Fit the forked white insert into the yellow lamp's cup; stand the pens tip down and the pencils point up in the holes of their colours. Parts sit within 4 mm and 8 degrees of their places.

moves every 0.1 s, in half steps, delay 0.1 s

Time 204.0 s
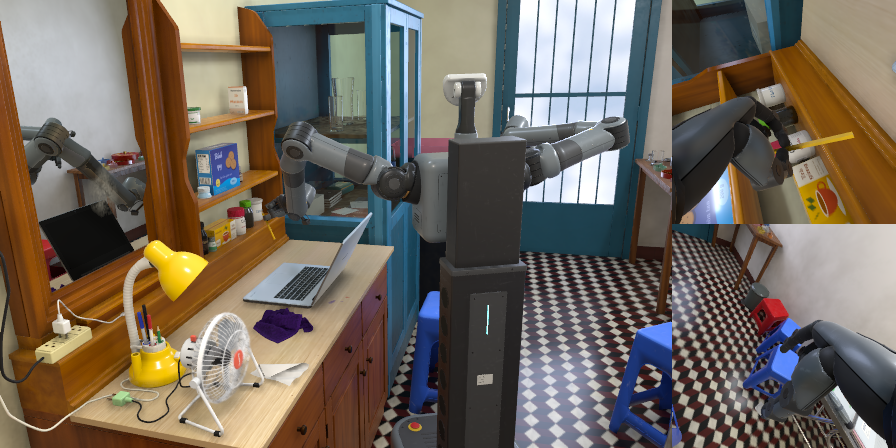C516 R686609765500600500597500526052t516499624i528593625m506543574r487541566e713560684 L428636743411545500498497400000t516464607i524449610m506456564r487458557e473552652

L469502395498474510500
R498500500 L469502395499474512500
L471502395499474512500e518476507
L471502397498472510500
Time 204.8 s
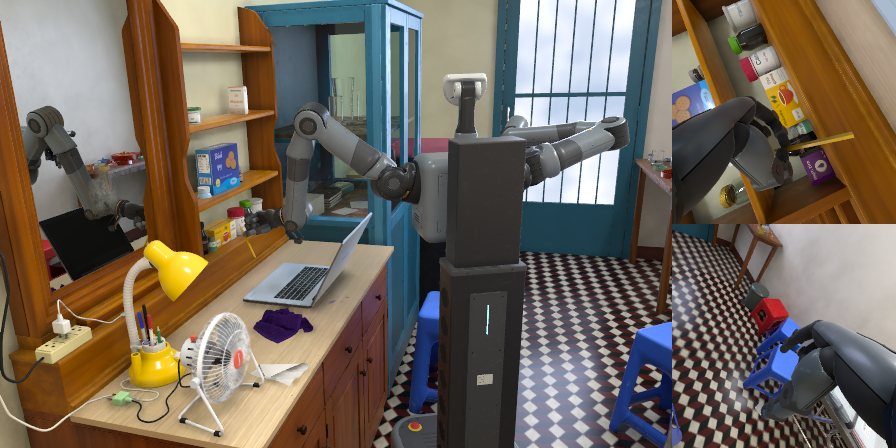C516 R686609765500600500597500526052t516499624i528593625m506543574r487541566e713560684 L415636694411529464538500407000t516464607i524449610m506456564r487458557e482539653

R502500500 L472504401499474512500
L472502399498474510500
L472502399498474510500e494506504
L472502399501476512500
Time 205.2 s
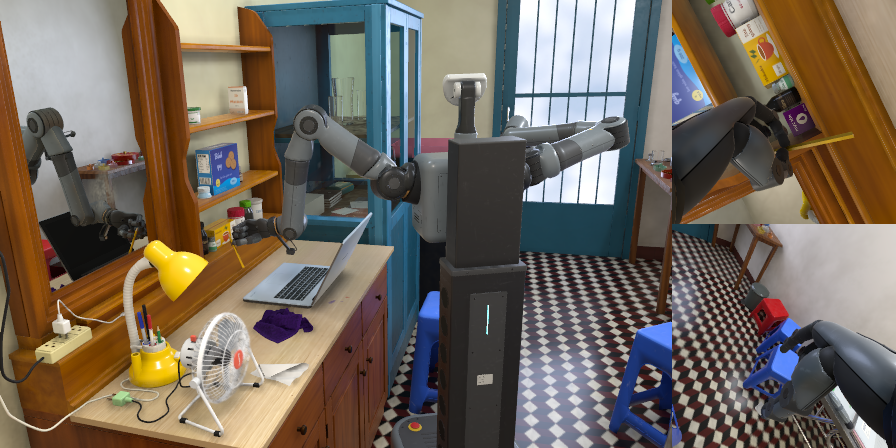C516 R686609765500600500597500526052t516499624i528593625m506543574r487541566e713560684 L409637674417523450552502415000t516464607i524449610m506456564r487458557e481540653

L474502399501476512500
L472502399498474510500
L472502401498474510500
L472502401499476512500
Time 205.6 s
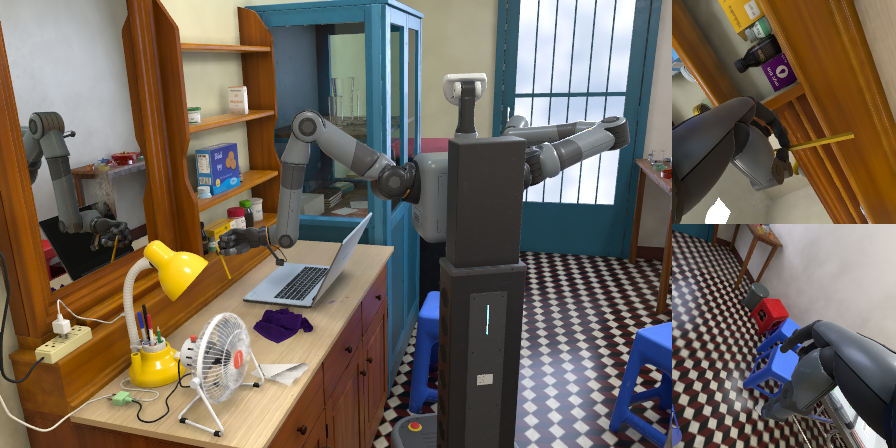C516 R686609765500600500597500526052t516499624i528593625m506543574r487541566e713559684 L403637651426516435567507426000t516464607i524449610m506456564r487458557e478543652

L472502399499476512500
L471502397500476510500
L472502399500476510500
L472502401499476512500
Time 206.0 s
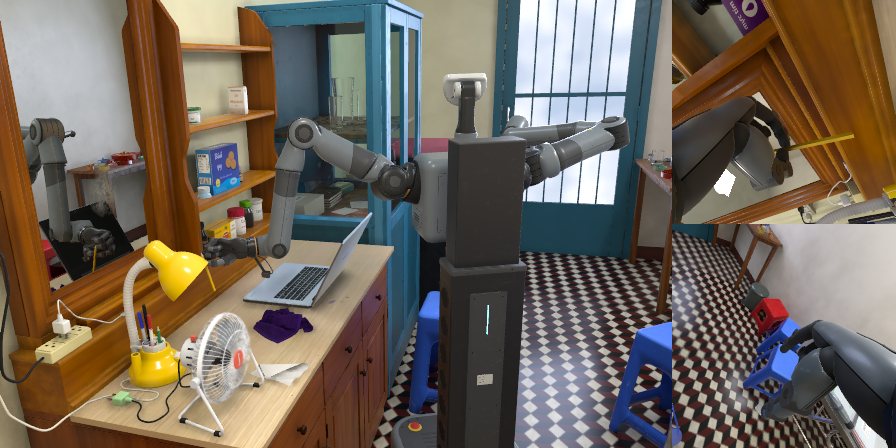C516 R686609765500600500597500526052t516499624i528593625m506543574r487541566e713559684 L397637628438510422578513439000t516464607i524449610m506456564r487458557e475549650

L472502399499476512500t503494498i500508494m500499499r500499499
L472502399500476510500
L470502399500476510500
L479500423500480508500
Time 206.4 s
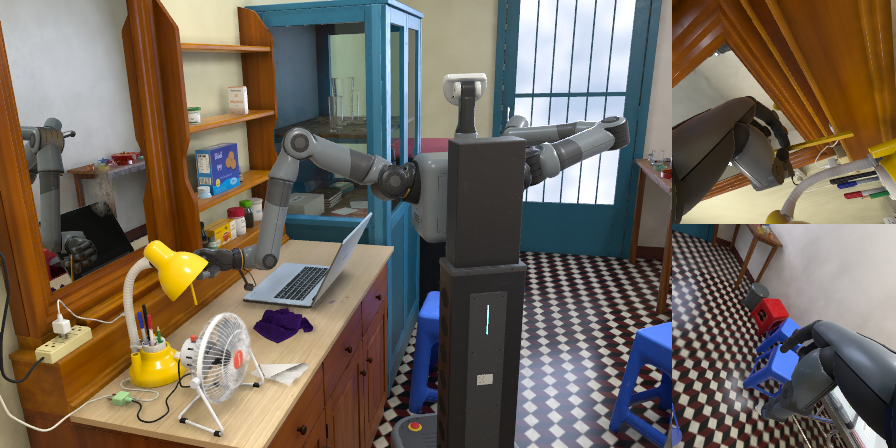C516 R686609765500600500597500526052t516499624i528593625m506543574r487541566e713559684 L392637606453505412587520454000t517464608i524449610m506455563r486457556e471556646

L490500464
hold
hold
R500500500
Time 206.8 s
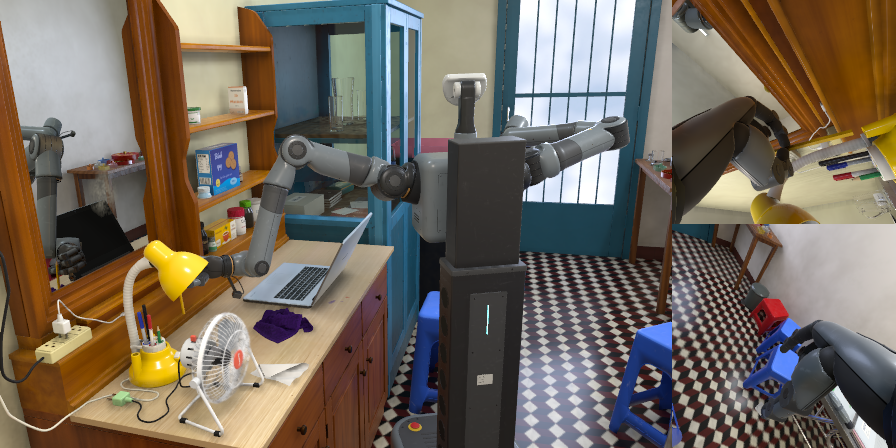C516 R686608765500600500597500526052t516499624i528593625m506543574r487541566e713559684 L389637595461503408590523462000t517464608i524449610m506455563r486457556e469560644

hold
L498500492500498502500
L486500457500490504500
L476502417498480508500
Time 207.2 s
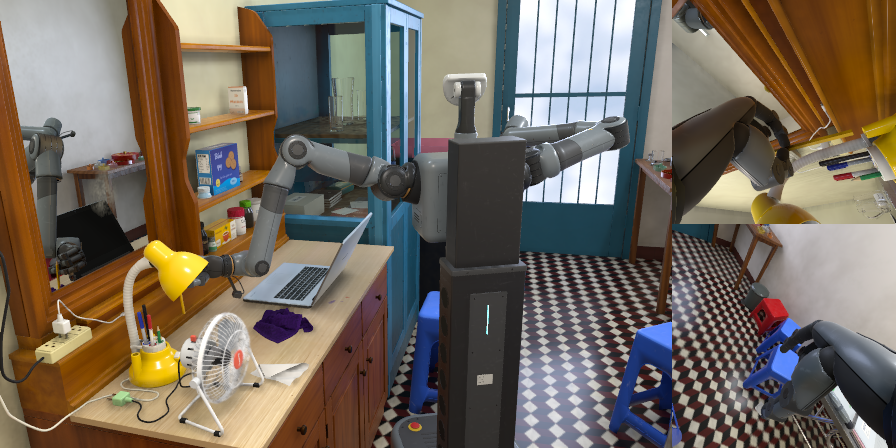C516 R686608765500600500597500526052t516499624i528593625m506543574r487541566e713559684 L389637595461503408590524463000t517464608i524449610m506455563r486457556e469560644

L471502397498476510500
R498498500 L472502401500478510500
L483502441500486506500
L495500482
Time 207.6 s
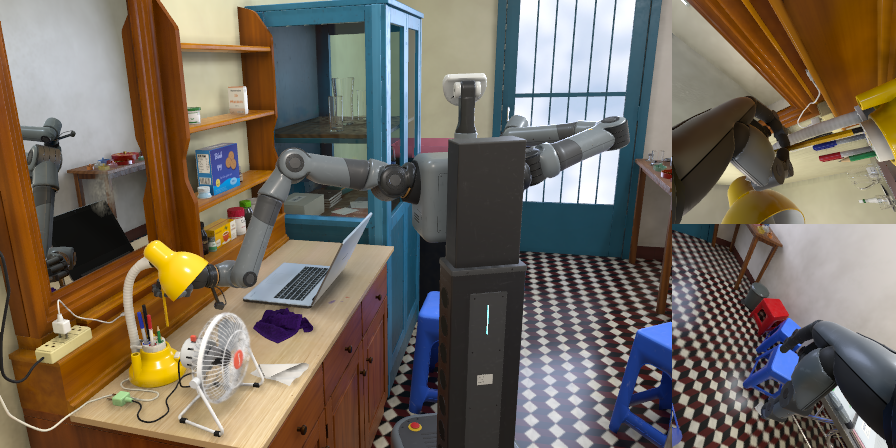C516 R686608765500600500597500526052t516499624i528593625m506543574r487541566e713559684 L383638573477501403593530479000t517464608i524449610m506455563r486457556e467572639

R504502500 L500496502500500502500
hold
L500500498
L496504490502500496500
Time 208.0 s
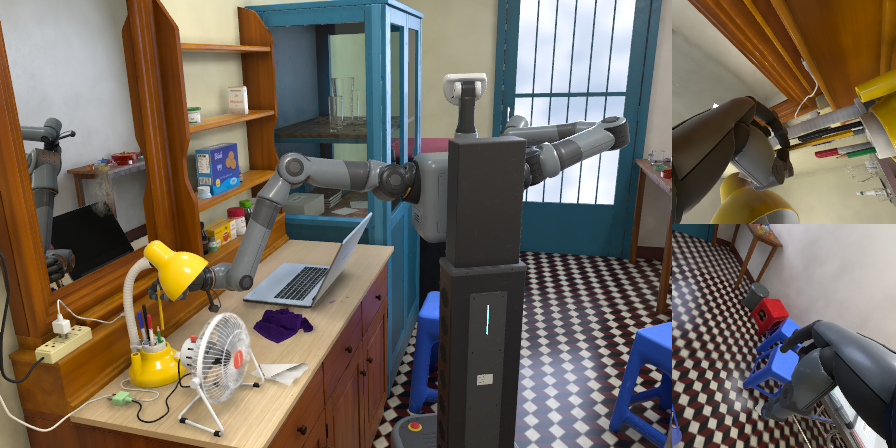C516 R686609765500600500597500526052t516499624i528593625m506543574r487541566e713559684 L383637573478500402593531479000t517464608i524449610m506455563r486457556e467572639

L491504482504500494500
L489500480504500494500
L489500482504500494500
L491504486502500494500
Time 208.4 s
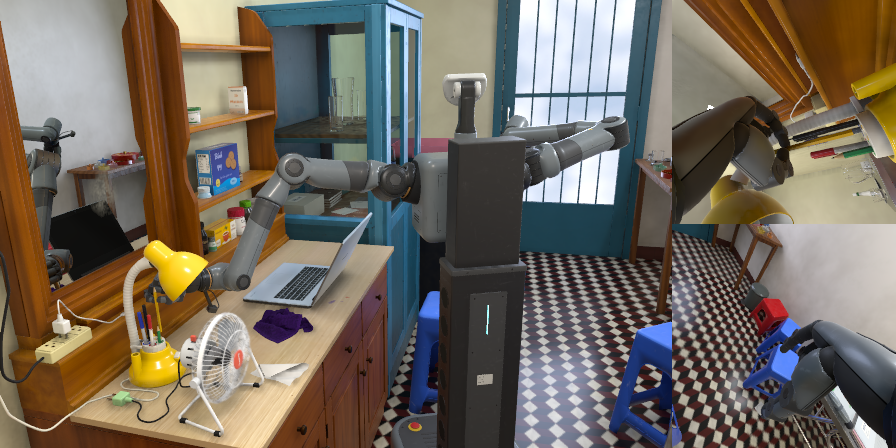C516 R686608765500600500597500526052t516499624i528593625m506543574r487541566e713559683 L381638569478503402594528480000t517464608i524449610m506455563r486457556e467573638

L496508492
L498506496
hold
hold
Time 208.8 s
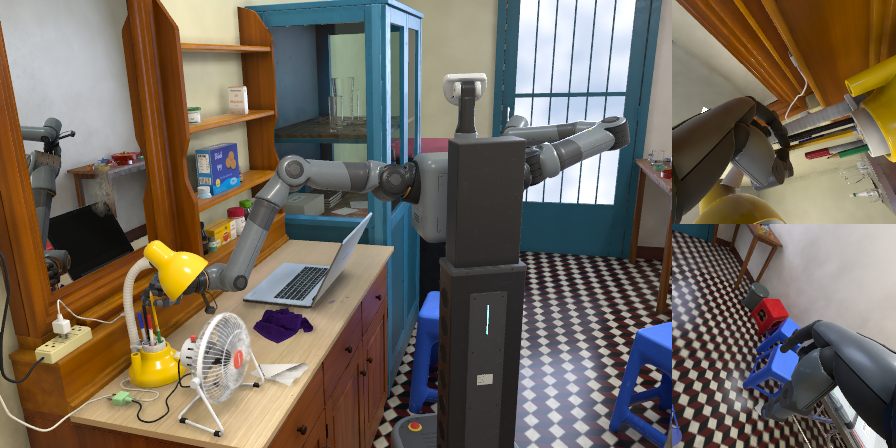C516 R686608765500600500597500526052t516499624i528593625m506543574r487541566e713559683 L380639567478504402595526480000t517464608i524449610m506455563r486457556e467574637

hold
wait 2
L502500500
hold
hold
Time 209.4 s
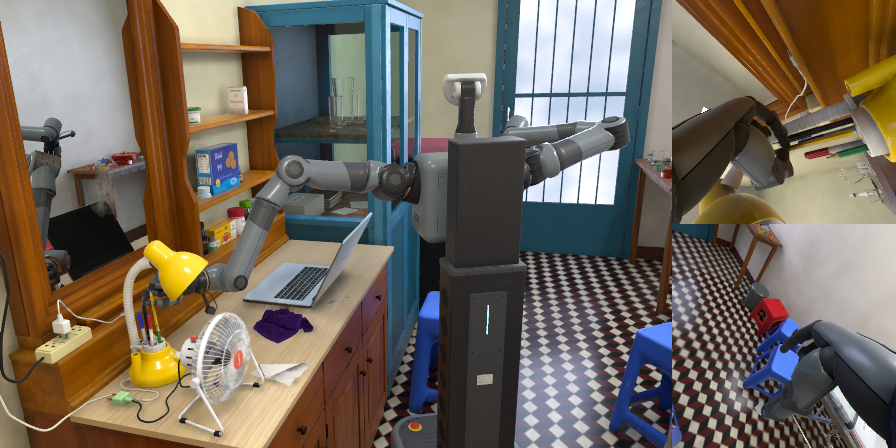C516 R686608765500600500597500526052t516499624i528593625m506543574r487541566e713559684 L380639567478504402595526480000t517464608i524449610m506455563r486457556e467574637

hold
L500500498
L498502498
L500508498
L500512500
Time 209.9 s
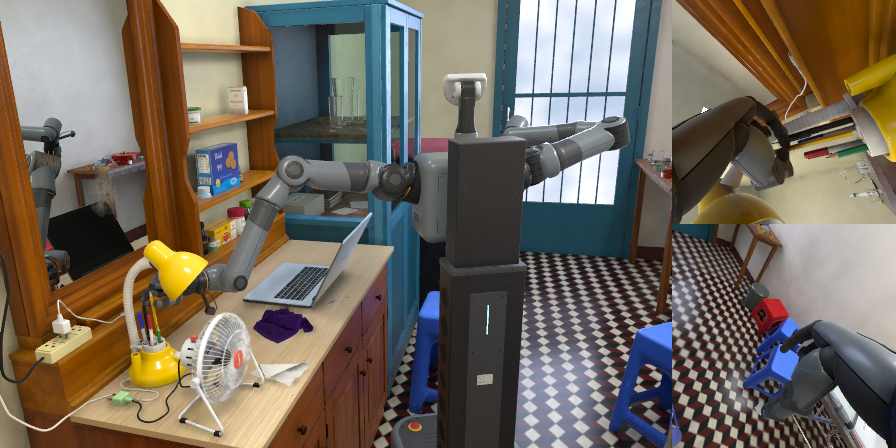C516 R686608765500600500597500526052t516499624i528593625m506543574r487541566e713559684 L380640567478504402594526480000t517464608i524449610m506455563r486457556e467574637

L500514500
L500512500
hold
L500502500
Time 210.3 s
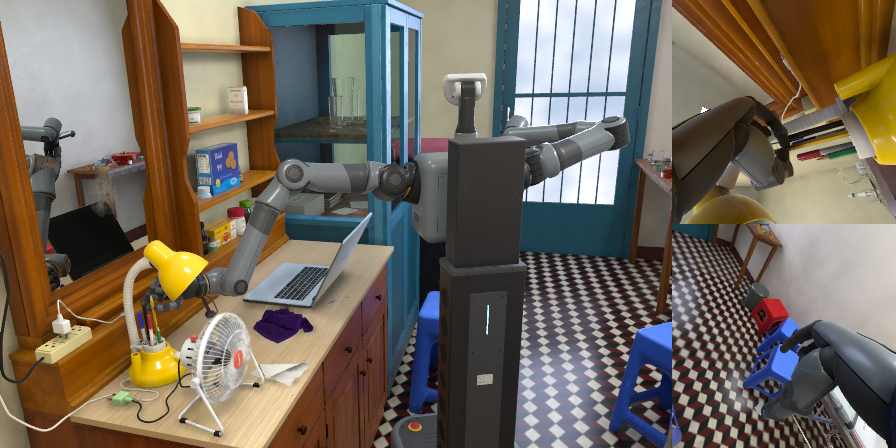C516 R686608765500600500597500526052t516499624i528593625m506543574r487541566e713559684 L380642567478504402595526480000t517464608i524449610m506455563r486457556e466577636

hold
hold
L500514500t501496499
L500526500i500506495
L502532498t501497499i500505496m500500501r500500501
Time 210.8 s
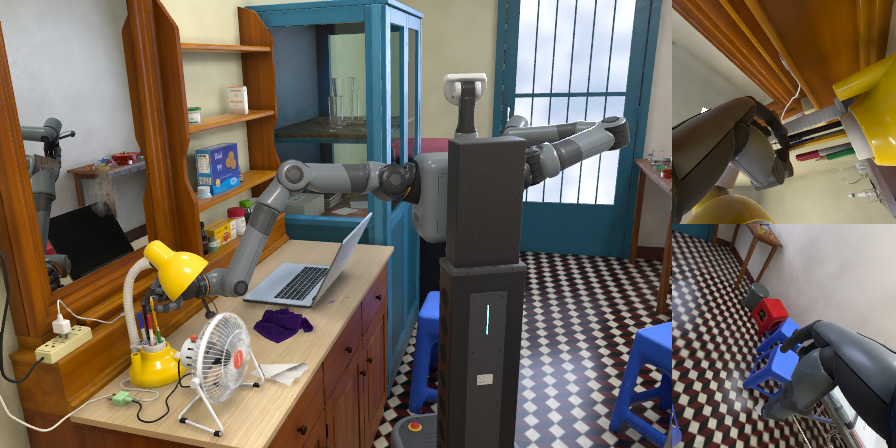C516 R686608765500600500597500526052t516499624i528593625m506543574r487541566e713559684 L380645567478504402595526480000t517464608i524449609m506455563r486457556e466579635

L502532498i500504497m500501502r500500502
L502534498t501498499m500501503r500501503
L500530500m500501503r500501503
L500518500i500503498m500500503
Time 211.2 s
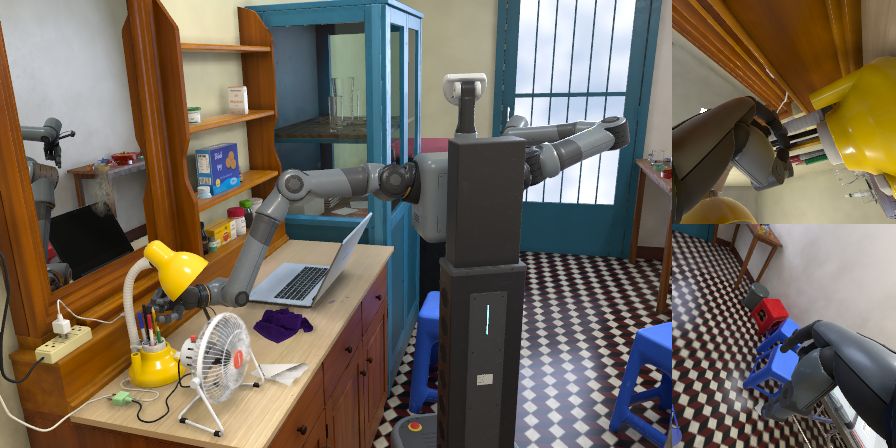C516 R686608765500600500597500526052t516499624i528593625m506543574r487541566e713559684 L380652567478504402595526480000t517464608i524448609m506456566r487458558e466586633

Lr500501502
Lm500500502r500501502
Lt500498500m500500502
Lt500499500i500502499m500500501
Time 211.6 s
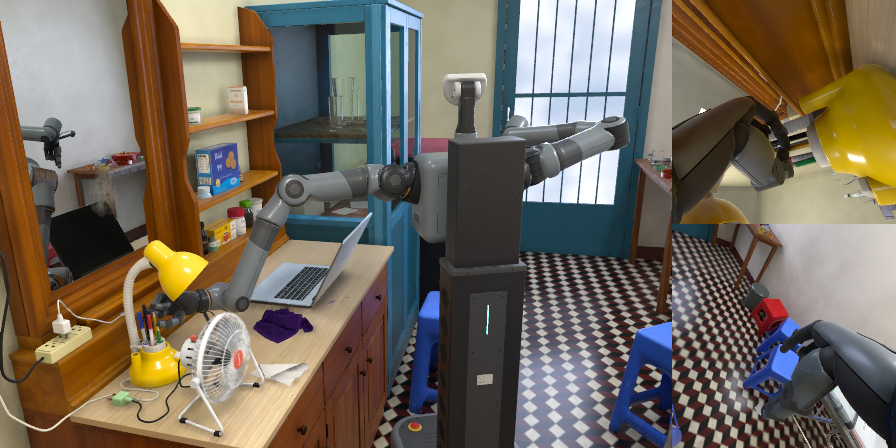C516 R686608765500600500597500526052t516499624i528593625m506543574r487541566e713559684 L380653567478504402594526480000t517464608i524448609m506456568r487459561e466586633

Li500501500m500500499
Lt500500499i500499500r500500499
Lt500501500i500498500
Lt500503500i500498500
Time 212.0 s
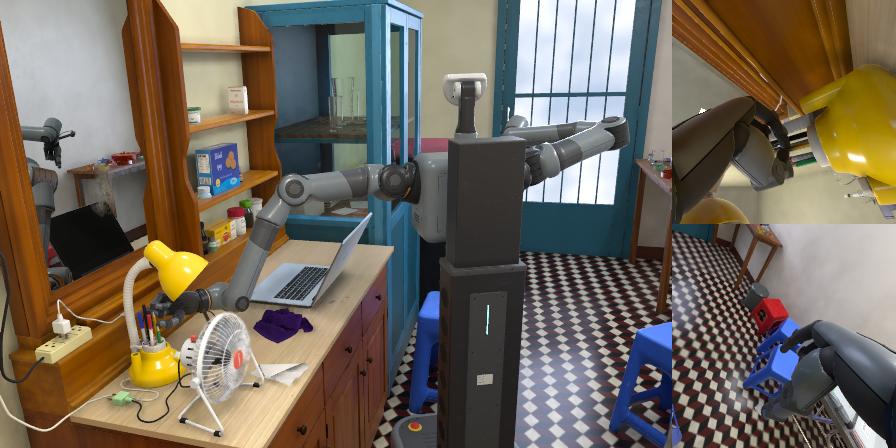C516 R686608765500600500597500526052t516499624i528593625m506543574r487541566e713559684 L380653567478504402595526480000t517465608i524448610m506456568r487459561e466586633

Lt500504500i500496500m500500501
Lt500507500i501491499m500500504r500500503
Lt501504500m500500505r500500505
Lt500501500m500500505
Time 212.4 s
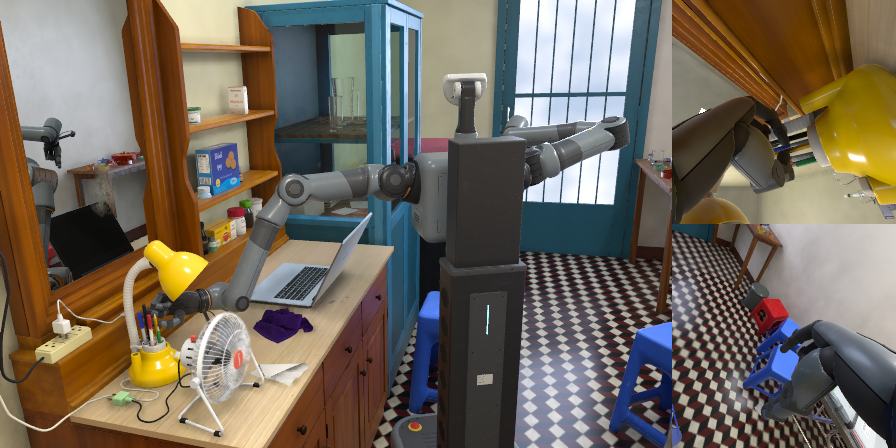C516 R686608765500600500597500526052t516499624i528593625m506543574r487541566e713559684 L380653567478504402595526480003t517469608i525443609m506456569r487459561e466586633

Lr500500503
Lt500499500
Lm500500501
hold
hold
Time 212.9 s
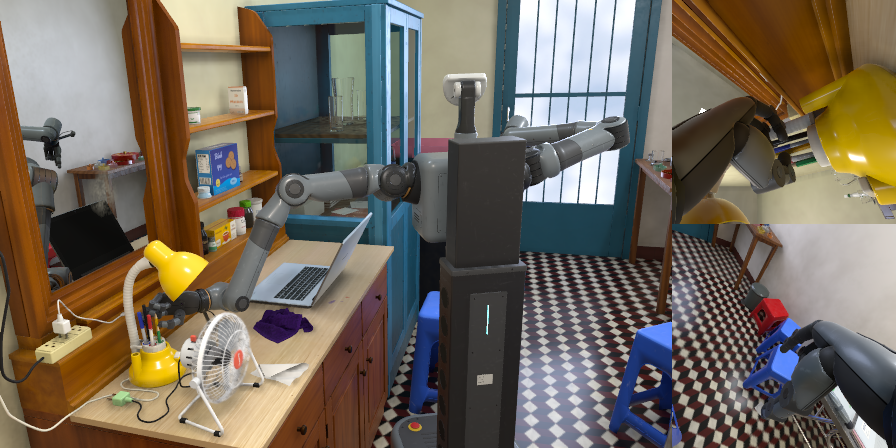C516 R686608765500600500597500526052t516499624i528593625m506543574r487541566e713559684 L380653567478504402594526480006t517470608i525438609m506456575r487459566e466586633

L505498520
L510496540502500500500
L510490550508500498500
L512486550512500495500
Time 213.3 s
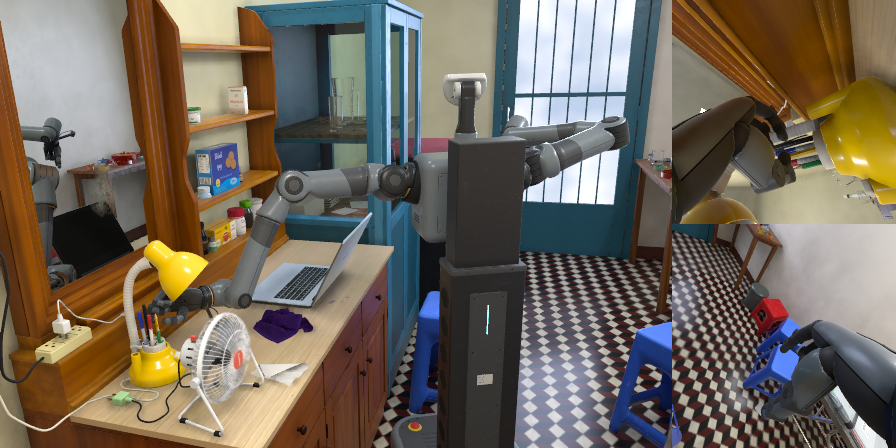C516 R686608765500600500597500526052t516499624i528593625m506543574r487541566e713559684 L382653572478506403595526480006t517470608i525438609m506456575r487459566e466584634

L516480541516500495500r500500501
R500500500 L519478533518500497500
L513484517512500497500
hold
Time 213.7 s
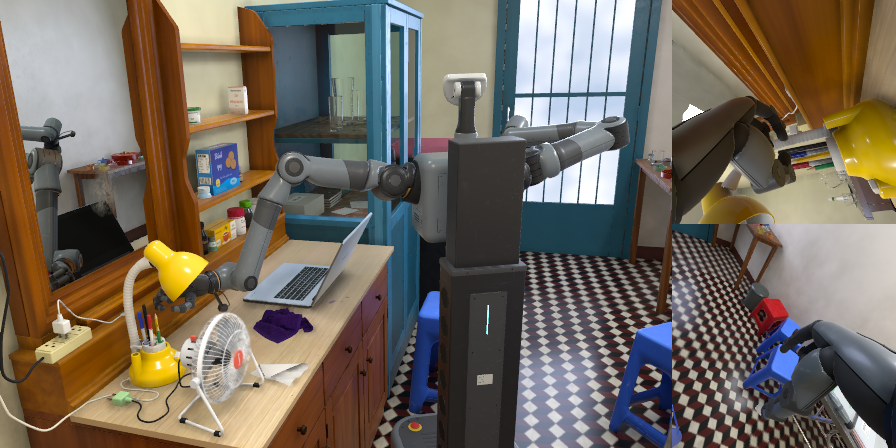C516 R686608765500600500597500526052t516499624i528593625m506543574r487541566e713559684 L385649581478518404595526483006t517470608i525438609m506456575r487459567e467572640

R498500500
L500502498
hold
L508494498t500505500i500495500
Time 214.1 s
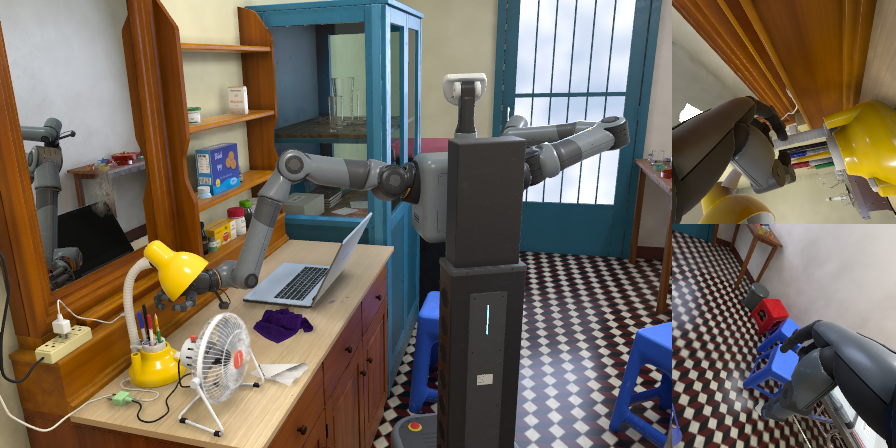C516 R686608765500600500597500526052t516499624i528593625m506543574r487541566e713559684 L385649581478518404595525483006t517470608i525438609m506456575r487459567e467570640

R502500500 L522480497t500510500i501490500
L530474497t500513501i501485500
L520484497t500516507i501483508
Lt500516513i501483515
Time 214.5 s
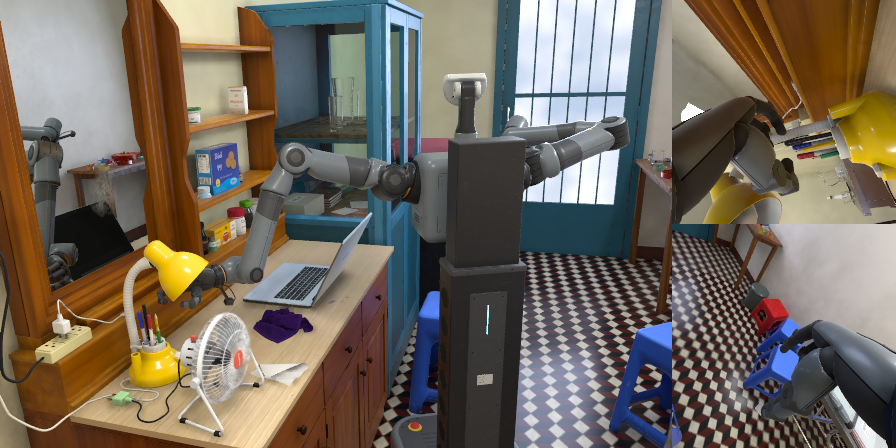C516 R686608765500600500597500526052t516499624i528593625m506543574r487541566e713559684 L390645580478518404595525483024t517481608i527425609m506456575r487459567e468566642

Lt500513513
Lt500507507
hold
L500500500502498502500
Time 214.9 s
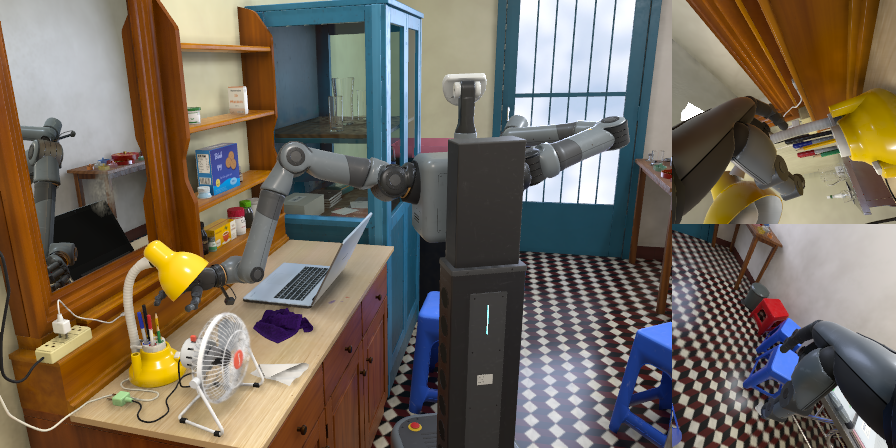C516 R686608765500600500597500526052t516499624i528593625m506543574r487541566e713559684 L390645580478518404595525483046t517496622i527411624m506456575r487459567e468565642

L500500498505498512500t500501500
L498502494509496526500
L496504492511494534500
L496506490512494536500
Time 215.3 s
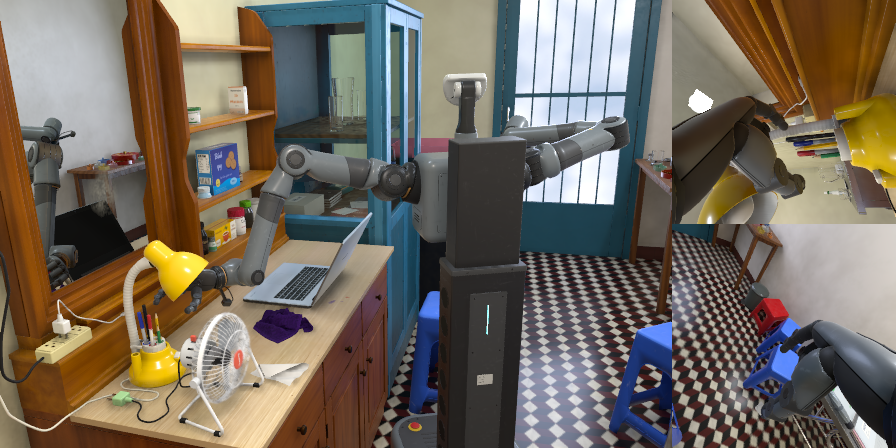C516 R686608765500600500597500526052t516499624i528593625m506543574r487541566e713559684 L389646579478521405590541488046t517496622i527411624m506456575r487459567e467568641

L498504492512494536500
L498502492511494534500
L498504492511494534500
L498506492511494534500
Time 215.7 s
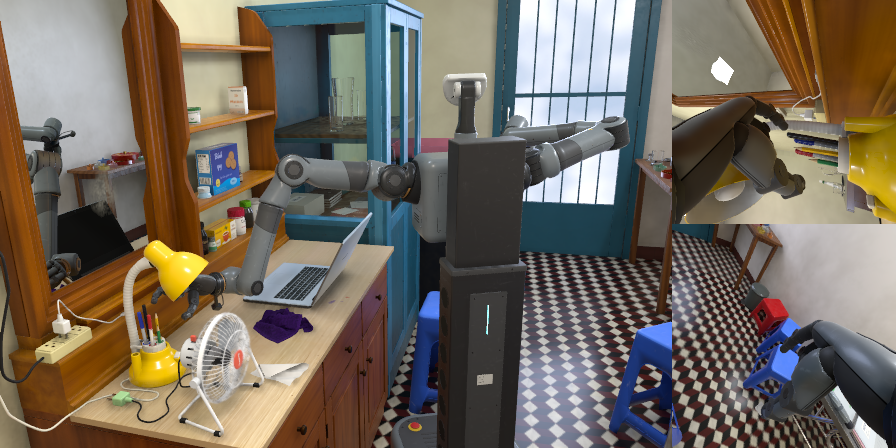C516 R686608765500600500597500526052t516499624i528593625m506543574r487541566e713559684 L389647577477524406577564497046t517497622i527411624m506456575r487459567e466575638

L498504492512494536500
L498504492512494536500
L498504492511494534500
L498502492511494534500
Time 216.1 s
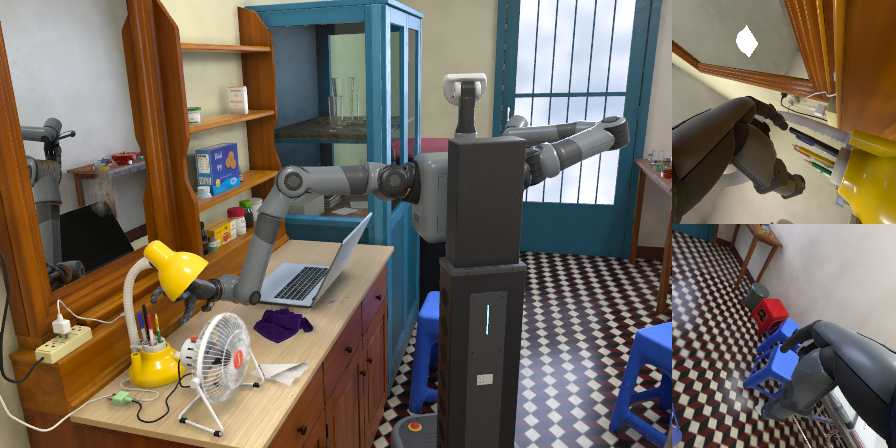C516 R686608765500600500597500526052t516499624i528593625m506543574r487541566e713559684 L388648576475526407560580506046t517497622i527411624m506456575r487459567e466580637

L500502494507496522500
L500502498502498508500
L500500500
hold
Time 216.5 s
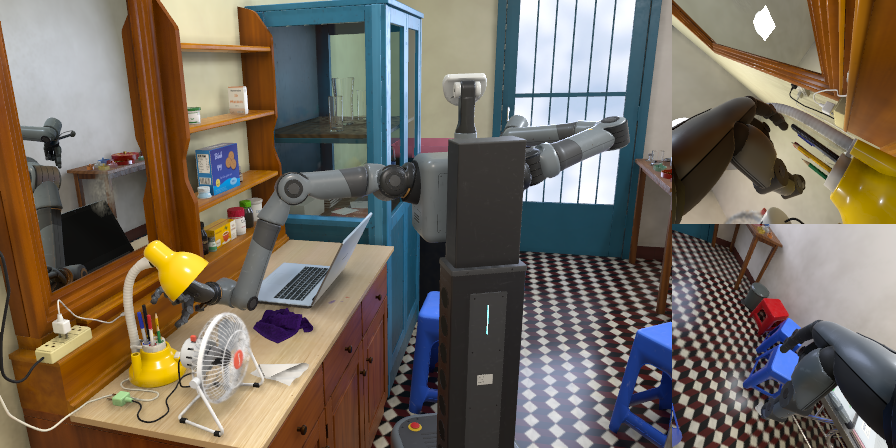C516 R686608765500600500597500526052t516499624i528593625m506543574r487541566e713559684 L388648575473526407548587511046t517497622i527411624m506456575r487459567e466585636

hold
hold
L500504490
L497506480
L497510476
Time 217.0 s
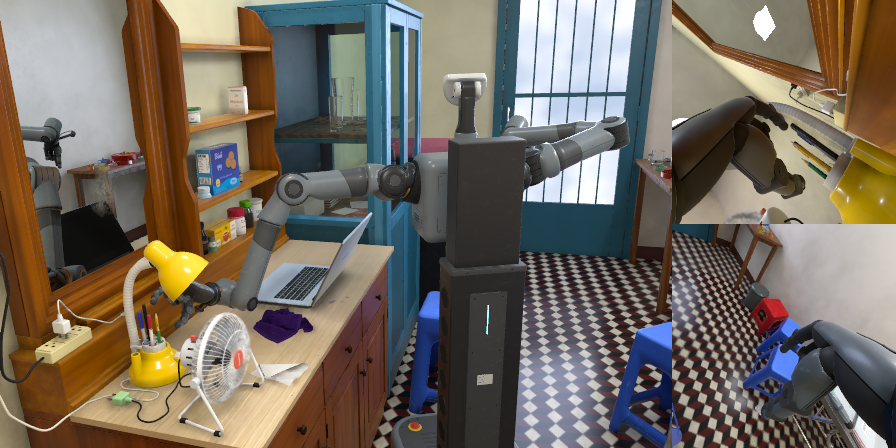C516 R686609765500600500597500526052t516499624i528593625m506543574r487541566e713559684 L388649573474526407549587511046t517497622i527411624m506456575r487459567e466585635

L499512476
L499510476
L499510478
L499508480
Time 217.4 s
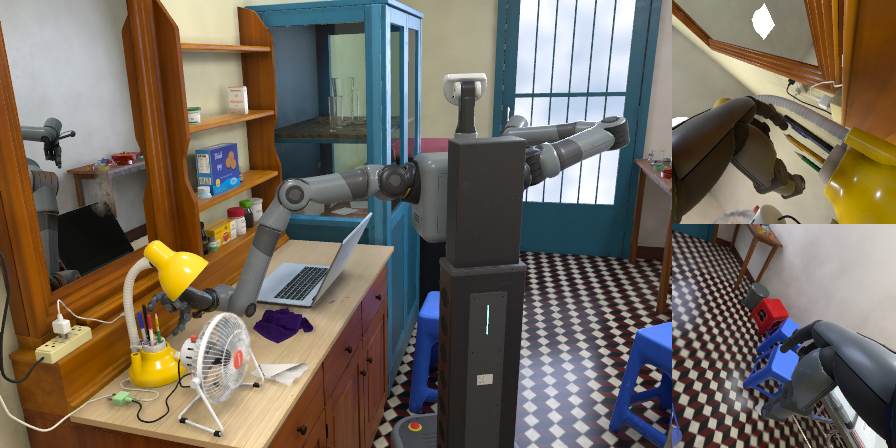C516 R686608765500600500597500526052t516499624i528593625m506543574r487541566e713559684 L387651568474526407549587511046t517497622i527411624m506456575r487459567e466589633

L499508480
L499508482
L497506486
L497502488
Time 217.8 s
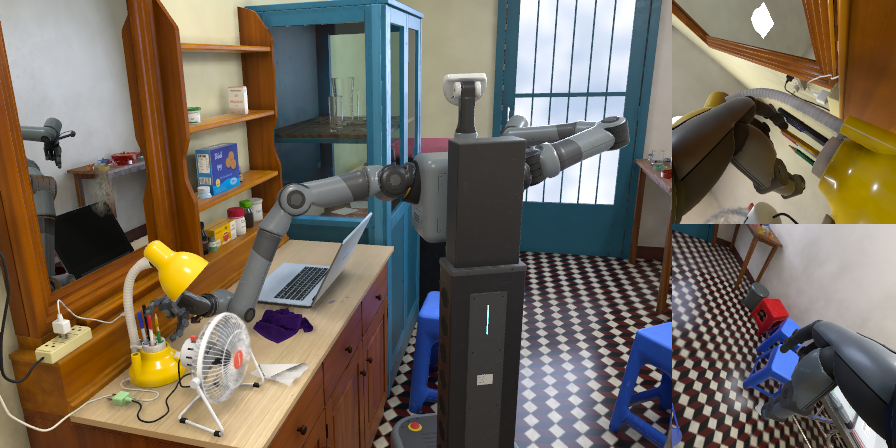C516 R686608765500600500597500526052t516499624i528593625m506543574r487541566e713559684 L387653564474526407549587511046t517497622i527411624m506456575r487459567e467592632

L497500488
L502500490
L506500494
L508500496
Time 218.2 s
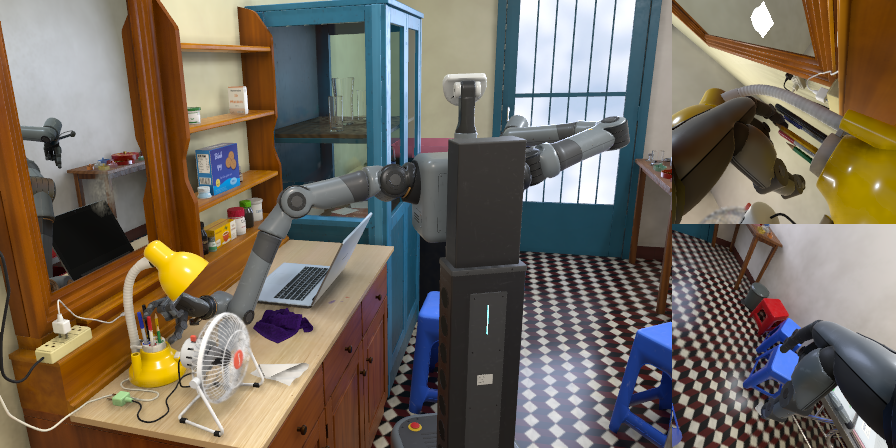C516 R686608765500600500597500526052t516499624i528593625m506543574r487541566e713559684 L387653562474526407549587511046t517497622i527411624m506456575r487459567e468594631

L506498496
L504498498
hold
L498500502
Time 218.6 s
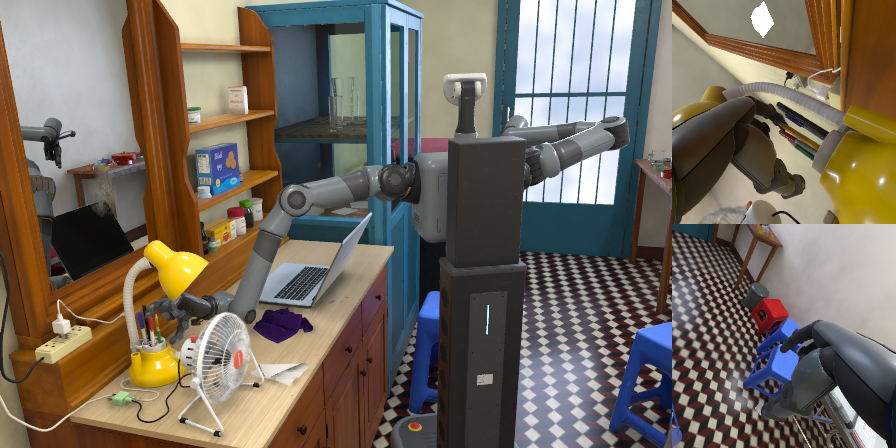C516 R686608765500600500597500526052t516499624i528593625m506543574r487541566e713559684 L388653561473526407549587511046t517497622i527411624m506456575r487459567e467593630

L494498506
L494496510
L497494516
L499492522
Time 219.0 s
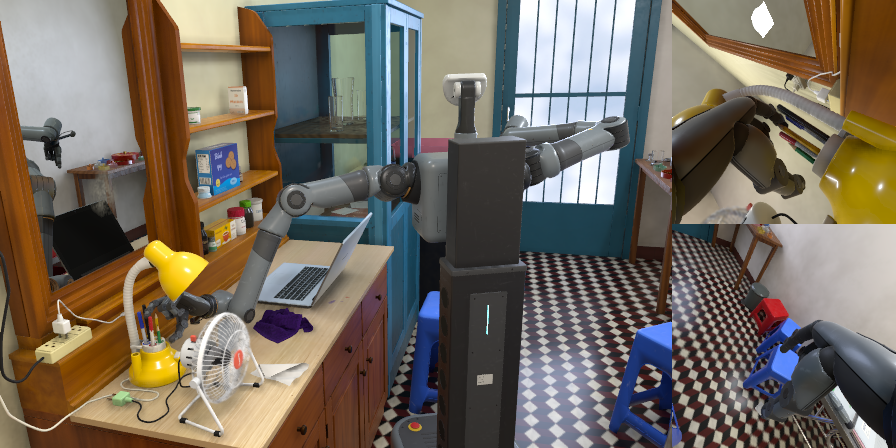C516 R686608765500600500597500526052t516499624i528593625m506543574r487541566e713559684 L387652563474526407549587511046t517497622i527411624m506456575r487459567e467593631

L501490528
L503488532500500498500
L501486534502502494500
L501486532504502490500
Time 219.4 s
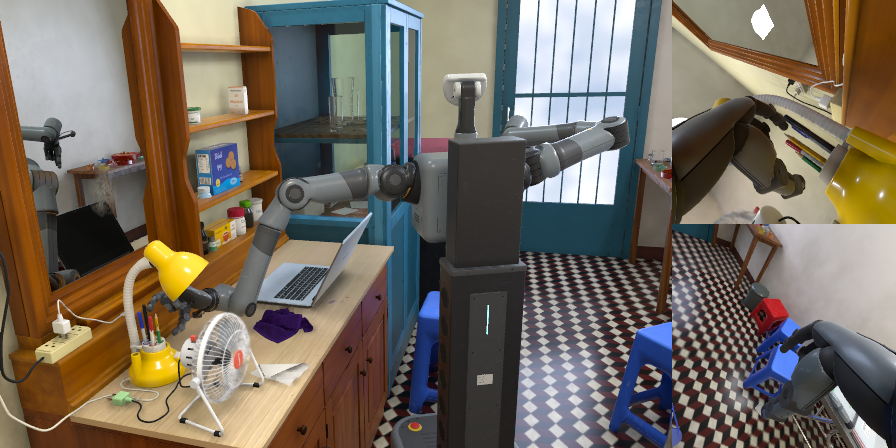C516 R686608765500600500597500526052t516499624i528593625m506543574r487541566e713559684 L387650569473527407550586511046t517497622i527411624m506456575r487459567e466589633

L499486528505502488500
L491490520505504484500
L485492513505506482500
L482494505505504484500
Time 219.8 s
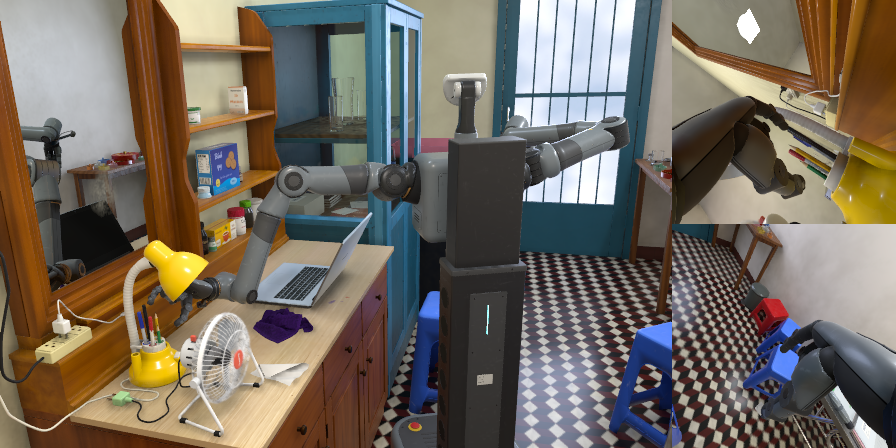C516 R686609765500600500597500526052t516499624i528593625m506543574r487541566e713559684 L386647575474534410560579512046t517497622i527411624m506456575r487459567e466579637

L482496501505504488500
L488498501504502494500
hold
hold
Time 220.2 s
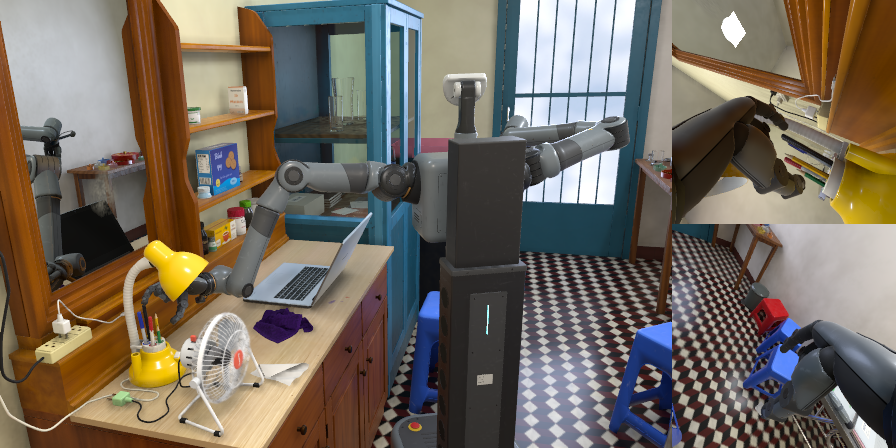C516 R686608765500600500597500526052t516499624i528593625m506543574r487541566e713559684 L383647575475537411565575513046t517497622i527411624m506456575r487459567e466577638

hold
L506502490
L509504484
L509506482
L507504482
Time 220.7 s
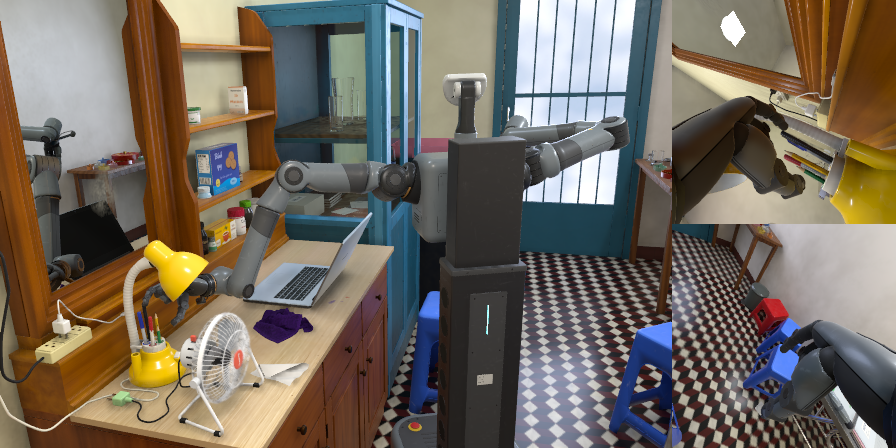C516 R686608765500600500597500526052t516499624i528593625m506543574r487541566e713559684 L384648573475538411565575513046t517497622i527411624m506456575r487459567e466577637

L503502482
L501502484
L499502484
L497502484
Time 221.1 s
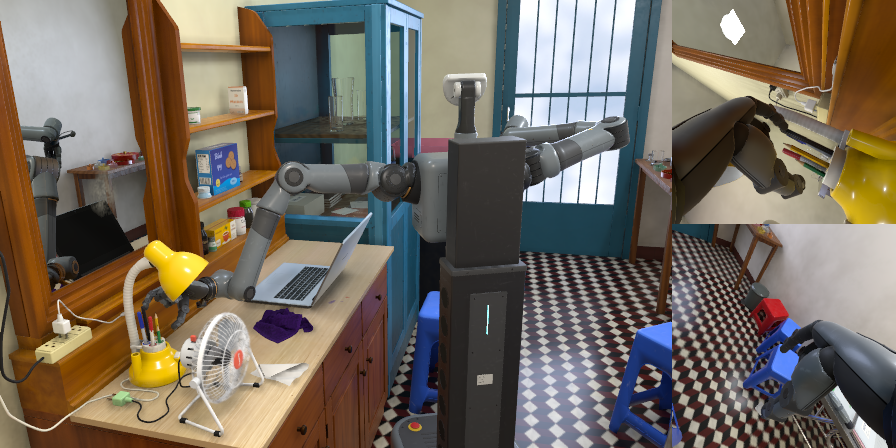C516 R686608765500600500597500526052t516499624i528593625m506543574r487541566e713559684 L385648569475538411565575513046t517497622i527411624m506456575r487459567e466578636

L495504486
L493504486
L495502486
L497502486
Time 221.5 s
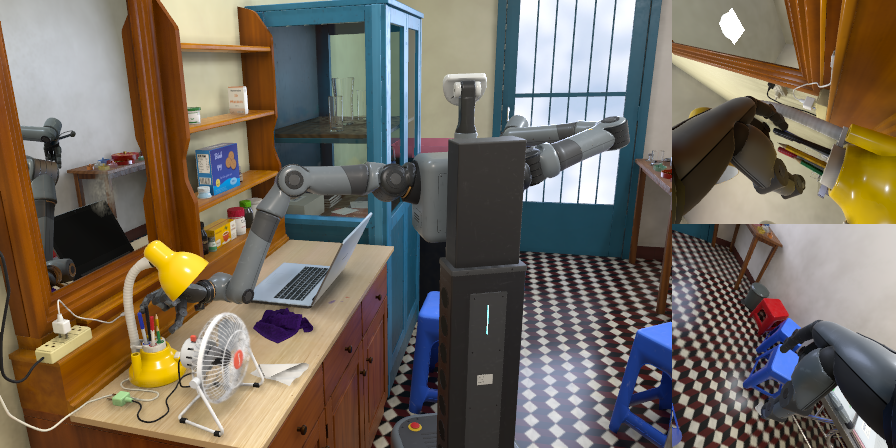C516 R686608765500600500597500526052t516499624i528593625m506543574r487541566e713559684 L384649566475538411565575513046t517497622i527411624m506456575r487459567e466580635

L501502488
L506500492
L508500496
L506498498
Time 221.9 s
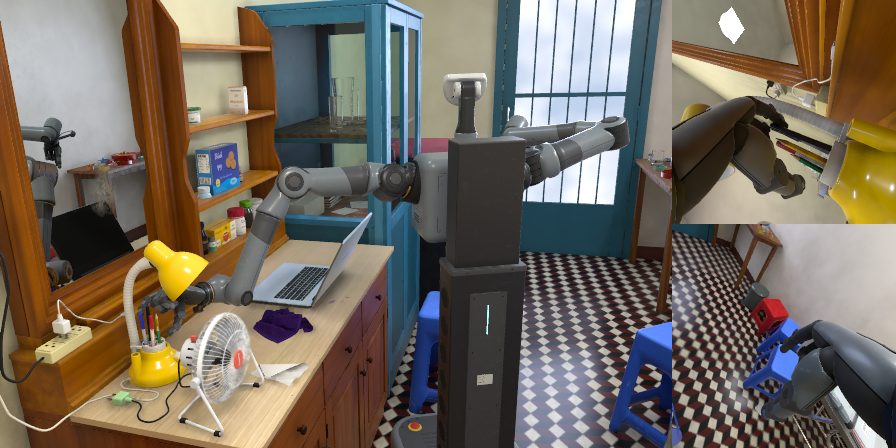C516 R686608765500600500597500526052t516499624i528593625m506543574r487541566e713559684 L384650564475538411565575513046t517497622i527411624m506456575r487459567e466581634

L504498498
hold
hold
hold
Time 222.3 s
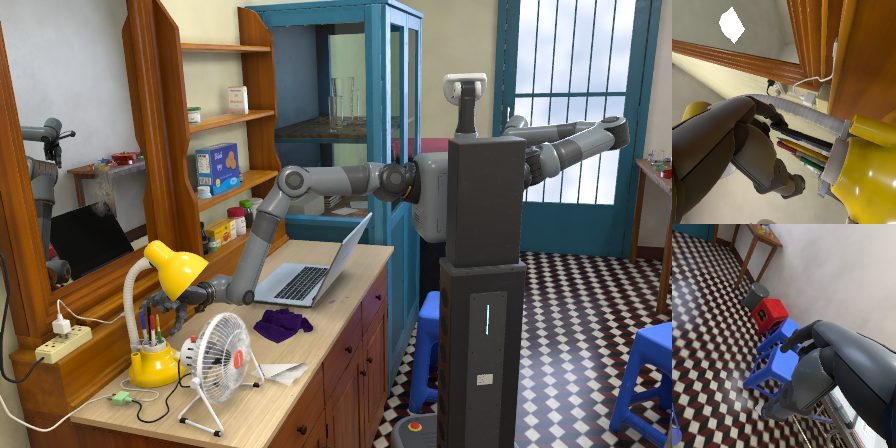C516 R686608765500600500597500526052t516499624i528593625m506543574r487541566e713559684 L385649563475538411565575513046t517497622i527411624m506456575r487459567e466580634

hold
L498500504
L494498510
L495494518
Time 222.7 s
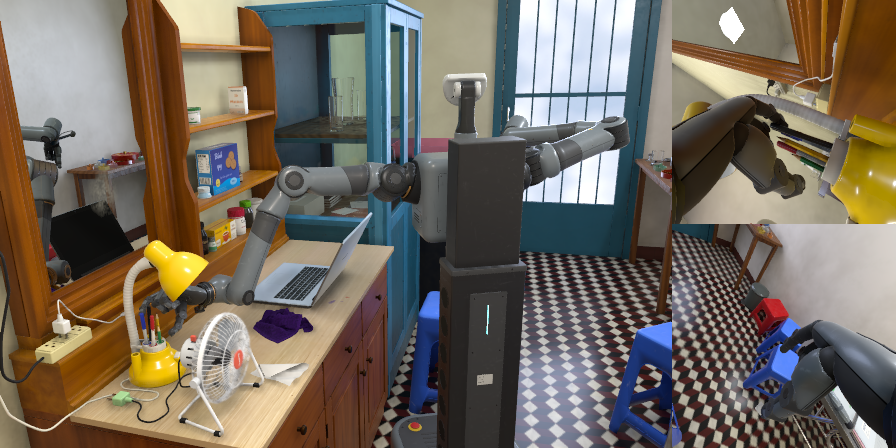C516 R686608765500600500597500526052t516499624i528593625m506543574r487541566e713559684 L385649564475538411565575513046t517497622i527411624m506456575r487459567e466581634

L497492524
L499494528
L499494532
L502494538
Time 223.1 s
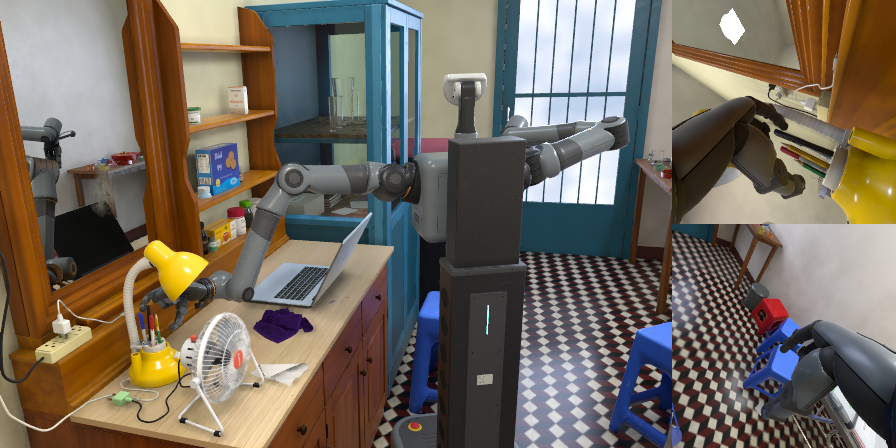C516 R686608765500600500597500526052t516499624i528593625m506543574r487541566e713559684 L384648568475537411565575513046t517497622i527411624m506456575r487459567e466578636

L502494542
L506496548
L508496552
L506494550
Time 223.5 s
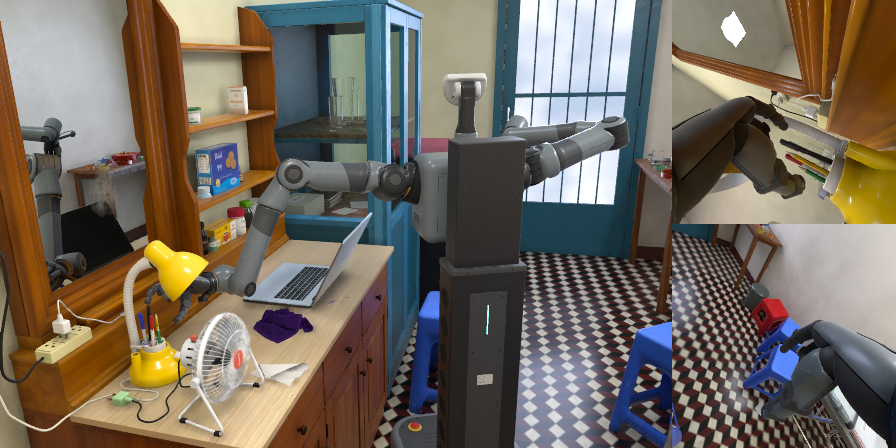C516 R686608765500600500597500526052t516499624i528593625m506543574r487541566e713559684 L385647578475538411565575513046t517497622i527411624m506456575r487459567e466575638

L506498544
L506500536
L505500524
L503500512
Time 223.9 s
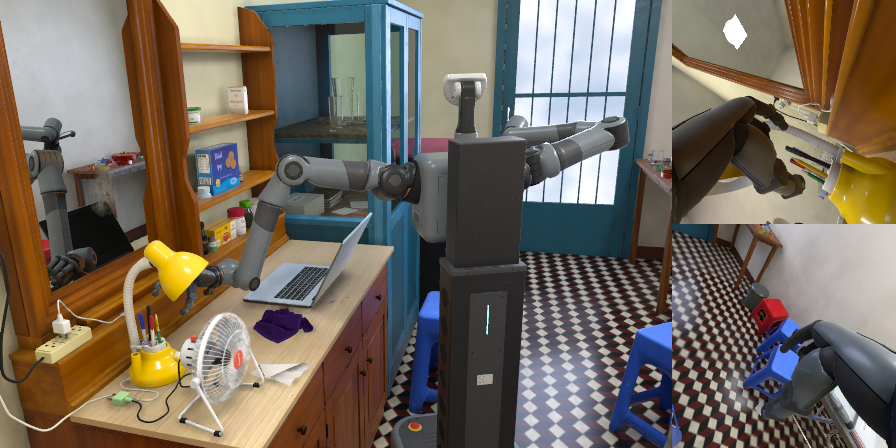C516 R686608765500600500597500526052t516499624i528593625m506543574r487541566e713559684 L386646588475538411565575513046t517497622i527411624m506456575r487459567e466572641

hold
L500500498
L500500500
L500498498500502498500
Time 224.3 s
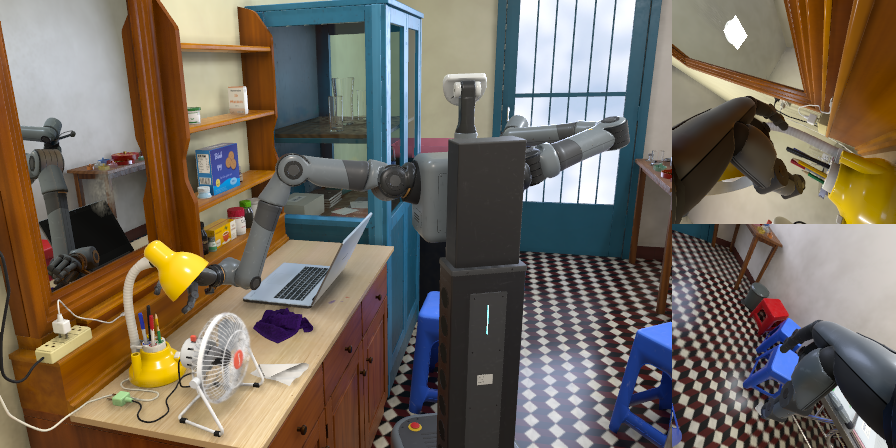C516 R686608765500600500597500526052t516499624i528593625m506543574r487541566e713559684 L387646589475538411565575513046t517497622i527411624m506456575r487459567e466572641

L499496484501502488500
L499492466503502478500
L498490454503504474500
L498490448503504472500
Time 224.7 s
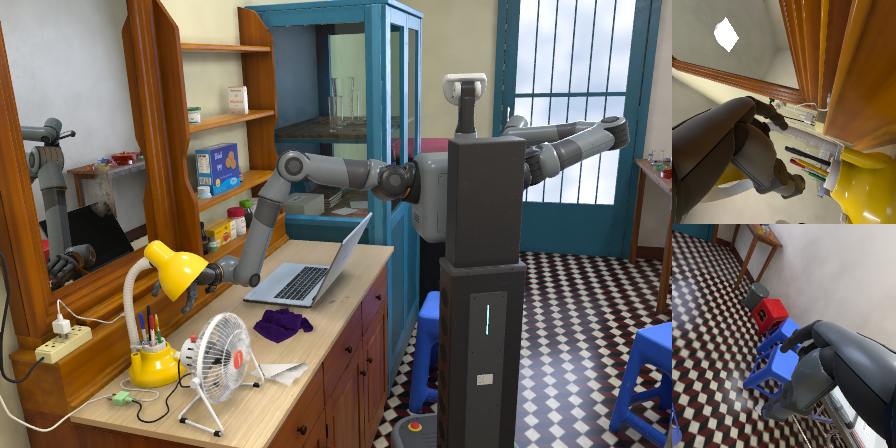C516 R686608765500600500597500526052t516499624i528593625m506543574r487541566e713559684 L386646586477540411571569513046t517497622i527411624m506456575r487459567e467569641

L496492450505504472500
L494494454505504474500
L496498458501502484500
L496504462
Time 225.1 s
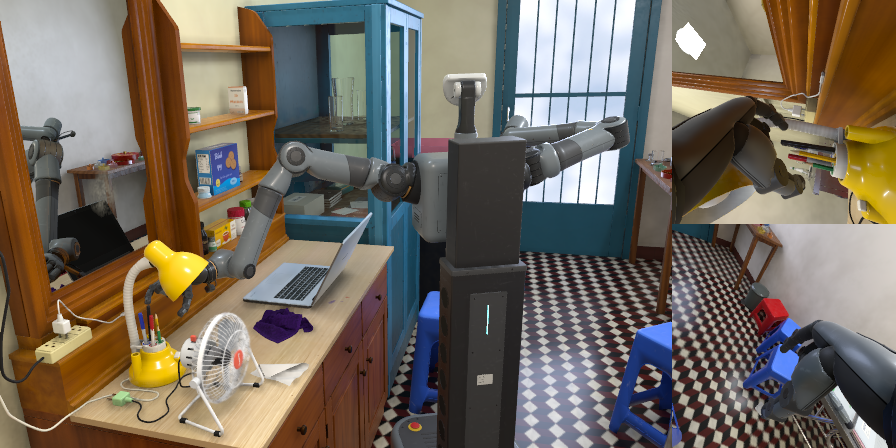C516 R686608765500600500597500526052t516499624i528593625m506543574r487541566e713559684 L386644575484547413584552512046t517497622i527411624m506456575r487459567e468565642

L497508466
L497508470
L497506474
L499504476
